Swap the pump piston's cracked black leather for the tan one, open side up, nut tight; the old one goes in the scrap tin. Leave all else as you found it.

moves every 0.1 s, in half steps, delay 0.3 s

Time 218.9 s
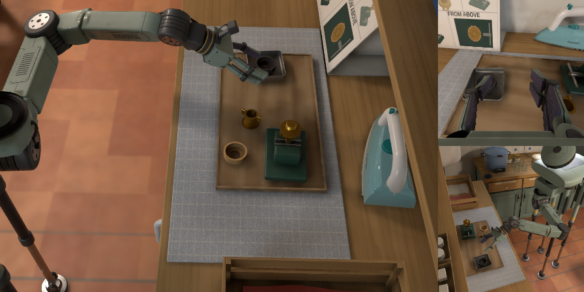C552 R524747508583556507508500400074e390737528

R460508389499498504500e535474495
R460508386e544468492
R460510386500498503500
R465512402500498503500
R470514418
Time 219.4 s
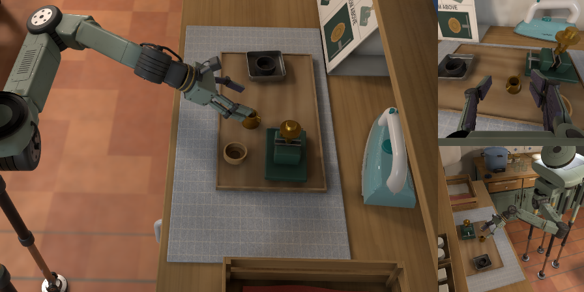C552 R512749475581557509511500401074e396731527

R481518445
R488520466499500501500
R496514485
hold
hold
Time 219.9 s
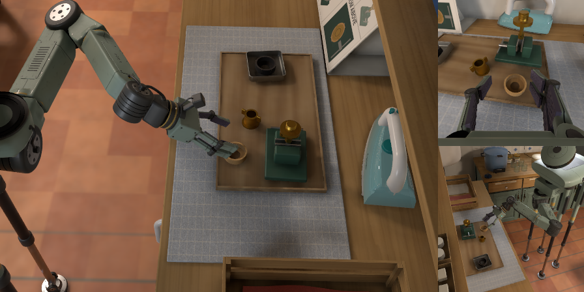C552 R504752454581558510512501401074e407727525

hold
hold
R509510503500498500496
R517520503500498500492
R521528501
R521528501500500500496
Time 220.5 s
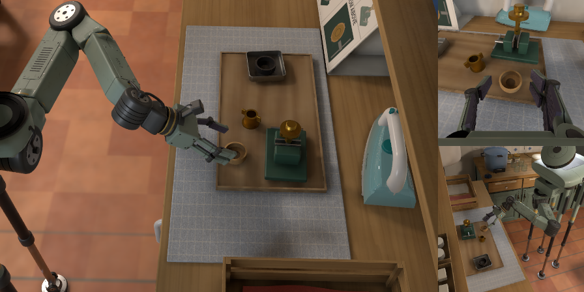C552 R504753453580559510512500401074e409727524

R516524501
R513518501
R507510501
hold
hold
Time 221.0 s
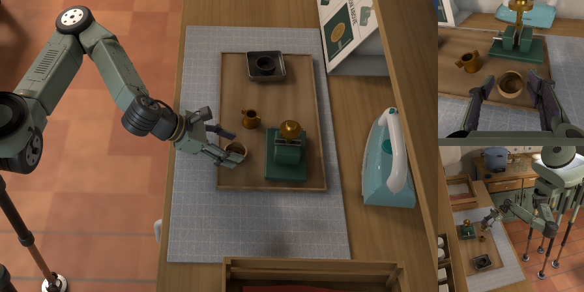C552 R508760453580559510513500401064e413731524

R499500501500500500486
hold
R500500500
hold
hold
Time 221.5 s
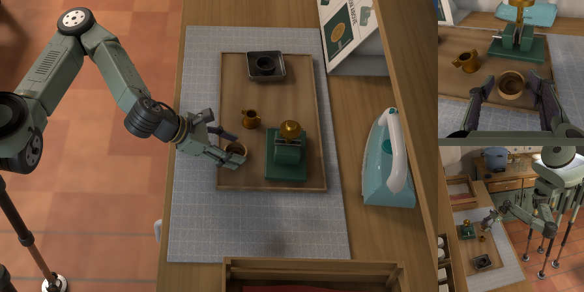C552 R509761453580559510513500401061e413732524

hold
R500500500500500500494
hold
hold
hold
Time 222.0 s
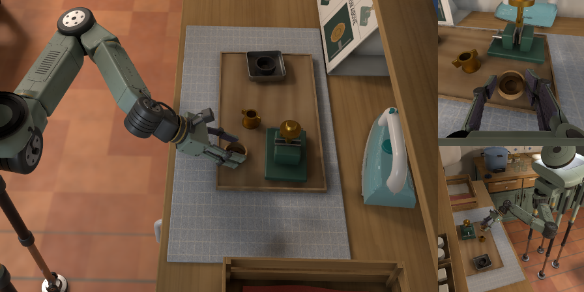C552 R509761453580559510513500401055e413732524

hold
R500484500
R501464499
R507440498e504464496
R514422500e506450491
R520406500
R527394498500502500500
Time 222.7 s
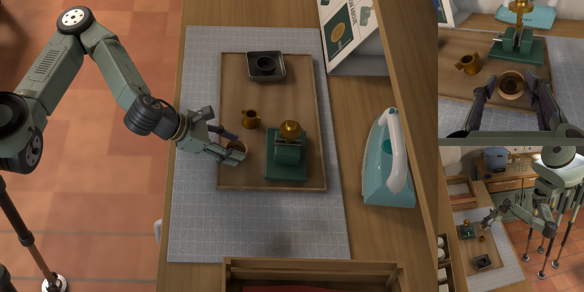C552 R509756453580559510513500401054e413728523

R541392498
R557402499501502499500
R579428499501502499500
R593456499500504497500
R588488499
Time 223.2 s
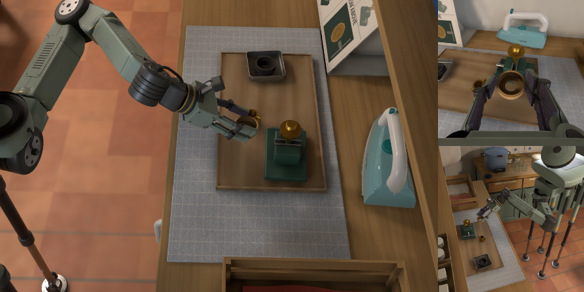C552 R516733453580559510512500401054e417717520

R571512499
R542528499
R520532500
R506520500
R500508500500502500500
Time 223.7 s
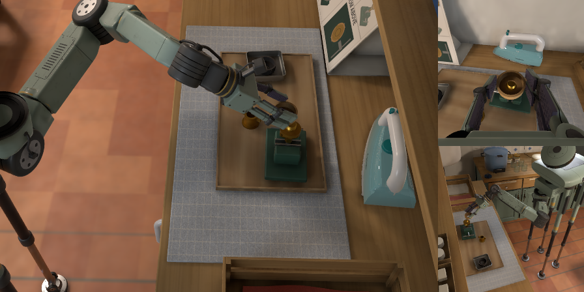C552 R537723452580559508510500400054e430713512

R500502500
hold
hold
hold
R501506501
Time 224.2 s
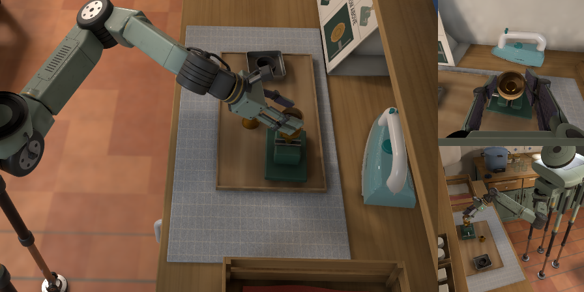C552 R539727452581558508509500400054e431715512

R504514501
R504518501
R501516501
R500516500
R500516500
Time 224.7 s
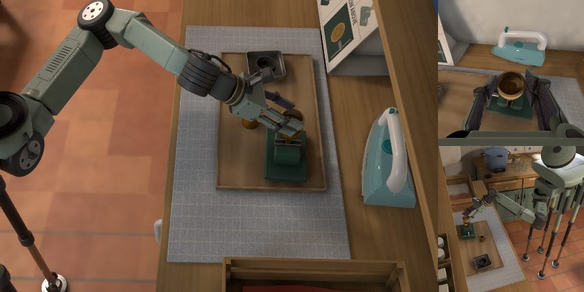C552 R540729453581559508509500400054e431716512

R500512500
R500504500500500500510
R500500500500500500507
hold
hold
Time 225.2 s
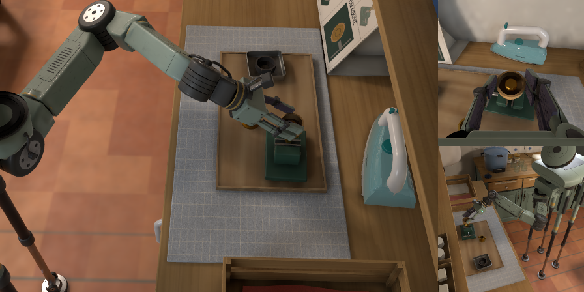C552 R540733453581558508509500400055e431718513

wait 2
R500484500500500500506
R499464501500500503503
R494440509504502510500
R488432519509508520495
R479456533515516534500
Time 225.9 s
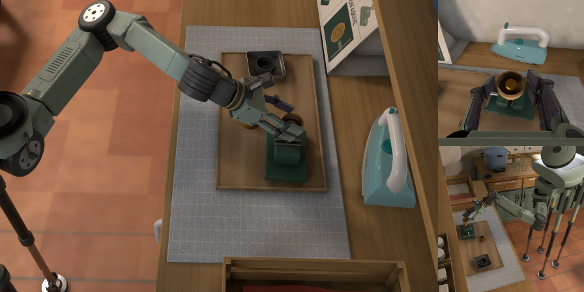C552 R540732453581558508509500400062e431717513

R471494544516522546500
R467524549516528552500
R465540550516530552500
R464552551514532552500
R464558551511534552500
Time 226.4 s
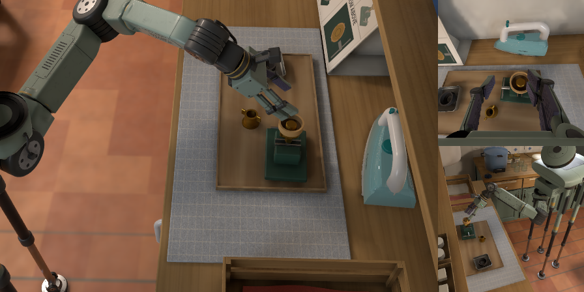C552 R536721459566575506498510401062e431707509

R464566551508534552500
R465570550505534552500
R472572540503528542500
R479572530500522531500e516522498
R485560519500514520500e506506500
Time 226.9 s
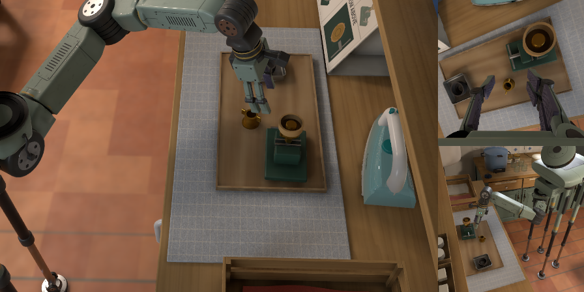C552 R525736474522598501459510409062e436709507

R492538511500506511500
R496518504500502506500
hold
hold
hold
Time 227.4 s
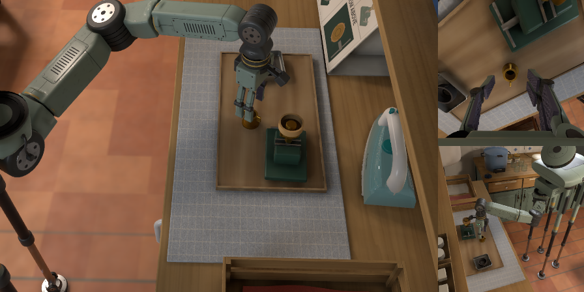C552 R521750479501600500445500416062e438712507

hold
R501512501500500500492
R500524503501498499486
R500532503
R500532500500498500489
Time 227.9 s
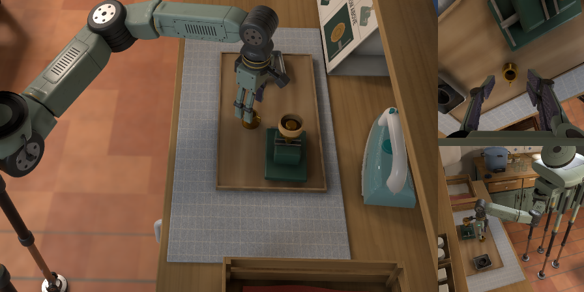C552 R521751480500600500445500416061e438713507

R500528500
R500522500
R500512500
hold
hold
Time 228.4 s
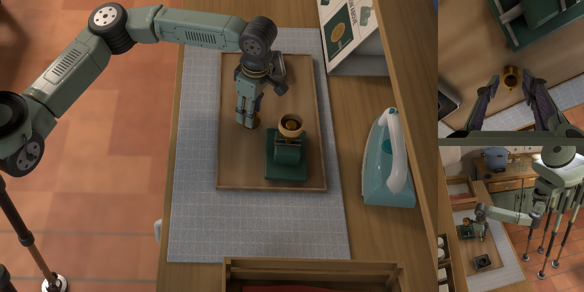C552 R521759480500600500446500416045e437716508

R500500500500500500479
hold
hold
hold
hold
hold
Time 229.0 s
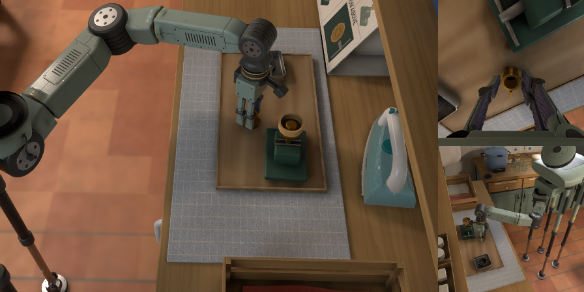C552 R521759480500600500446500416035e437717508

hold
hold
hold
R500500500500500500490
hold
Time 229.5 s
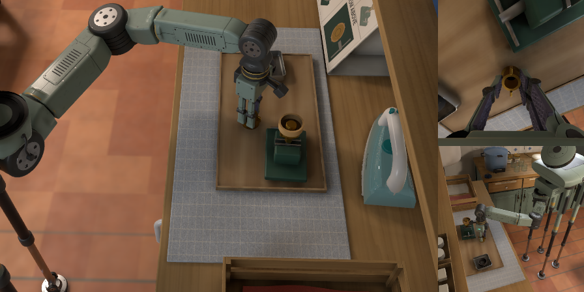C552 R521759480500600500446500416032e437717508

hold
hold
hold
R503482497
R504460493
R510434487500502500500
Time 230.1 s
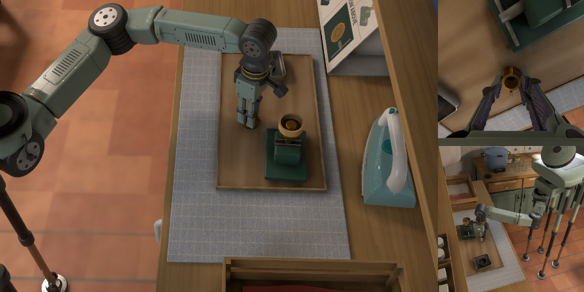C552 R521759480500600500446500416032e437717508

R512416481
R521398473500502500500
R528390463501504499500
R537396450
R543406441501504499500
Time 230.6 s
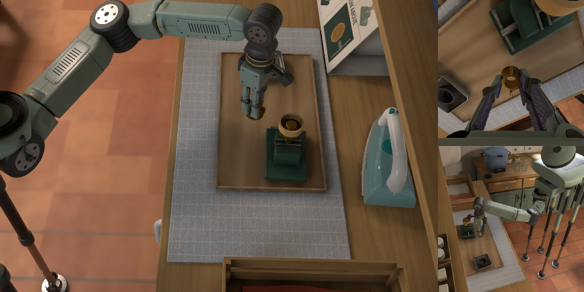C552 R524742476500600500445500416032e442708501

R551414433500506500500
R554430427501506499500
R549474436501504499500
R539518448501504499500
R524540473
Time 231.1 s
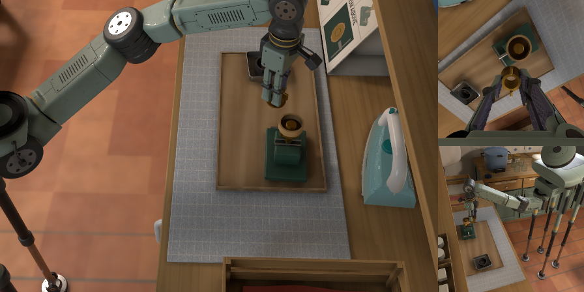C552 R534719463499600499442499419032e453698482

R513534487
R504518496
hold
hold
hold
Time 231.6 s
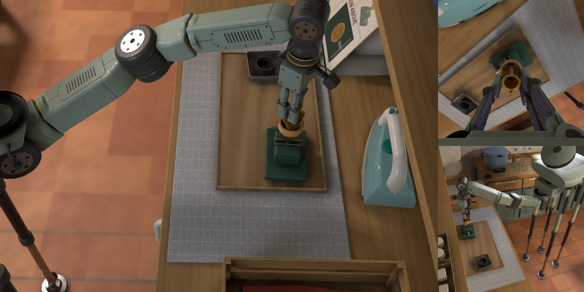C552 R541724453500600500440500420032e461699469

R500506500
R500512500
R501516501
R500514500
R500512500
R500510500500508500500
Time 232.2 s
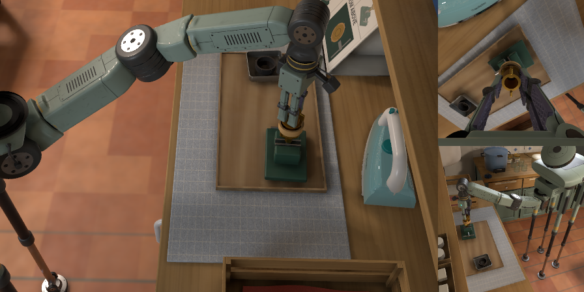C552 R542726453500600500440500420032e460701471

R500506500500544500500
R500502500500582500500
R500500500499606499500
R500500500499614499500
R500500500500616500500
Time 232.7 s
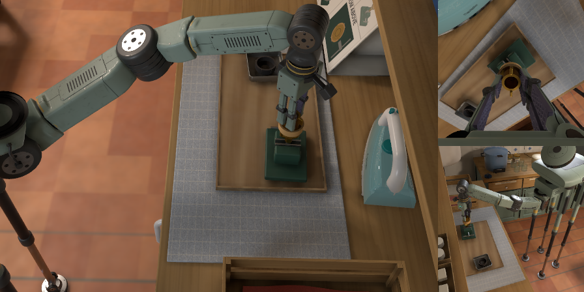C552 R542728453500600500425500434032e460702472

R500500500501616499500
R499500501501616499500
R499500501501616499500
R499500501500612500500
R497502500500602500523
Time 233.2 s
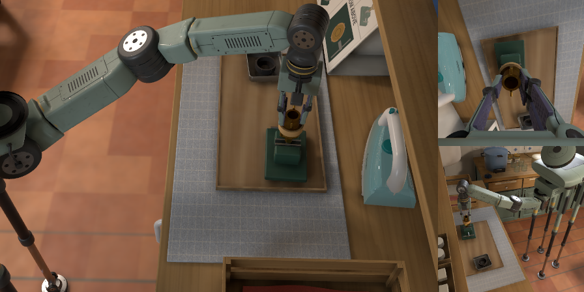C552 R542728453500600500408500539032e461703473

R499502501500564500500
R499500501
R500500500500504500500
hold
hold
